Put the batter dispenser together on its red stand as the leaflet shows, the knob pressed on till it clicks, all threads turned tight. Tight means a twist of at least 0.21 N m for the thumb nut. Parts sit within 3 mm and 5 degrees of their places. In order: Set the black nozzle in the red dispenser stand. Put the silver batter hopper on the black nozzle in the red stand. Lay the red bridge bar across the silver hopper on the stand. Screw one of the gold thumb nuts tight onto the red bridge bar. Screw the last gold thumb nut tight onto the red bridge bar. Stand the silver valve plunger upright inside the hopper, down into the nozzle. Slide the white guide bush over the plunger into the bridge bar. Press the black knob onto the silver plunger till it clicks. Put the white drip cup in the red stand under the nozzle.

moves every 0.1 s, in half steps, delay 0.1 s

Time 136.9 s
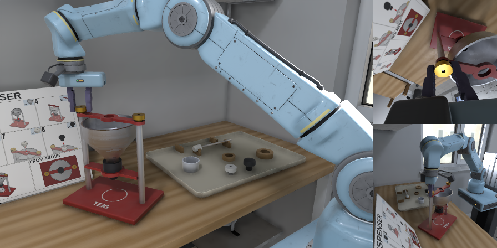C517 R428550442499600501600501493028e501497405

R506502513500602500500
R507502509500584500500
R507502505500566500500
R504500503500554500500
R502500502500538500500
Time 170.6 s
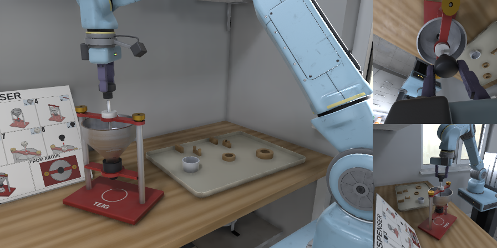C517 R451535429499600501510499600038e529474405

R500510500
R500510500
R500512500
R500512500
R500510500
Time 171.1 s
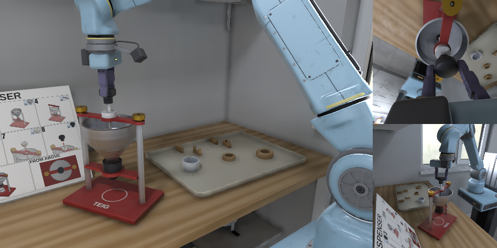C517 R451538429499600501510499600038e528475406

R500510500
R500510500
R500514500
hold
R500500502
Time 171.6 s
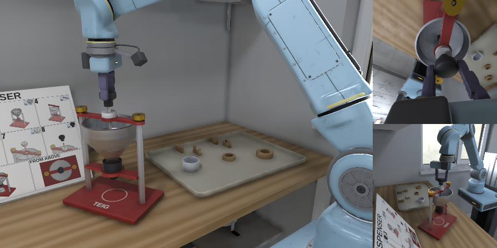C517 R451539429499600501510499600038e528474406

hold
hold
hold
hold
hold
R500502500502500500510
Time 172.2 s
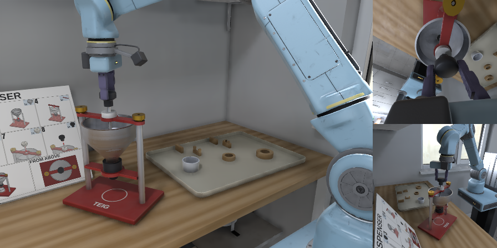C517 R451539429499600500510500600038e528475406

hold
hold
hold
hold
hold
R500482498
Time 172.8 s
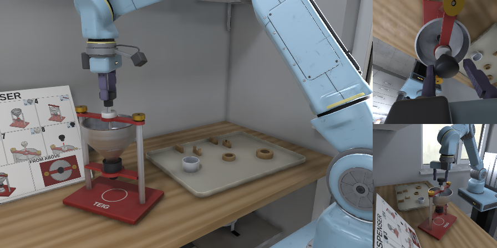C517 R451539429499600501510499600048e528474406

R502462498500500500522
R519444511499496504500
R540444528499490508500
R569470553498484514500
R585508566497480520500
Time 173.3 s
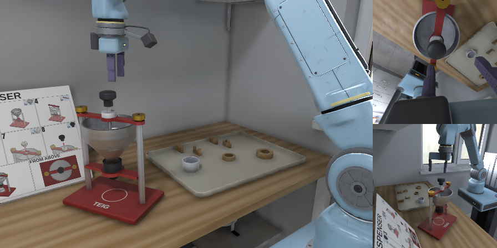C517 R459528435493600501503500600070e538469404

R583550567495478521500
R572578558495480519500
R569592553495480519500
R571592553493480519500
R571592553493480519500
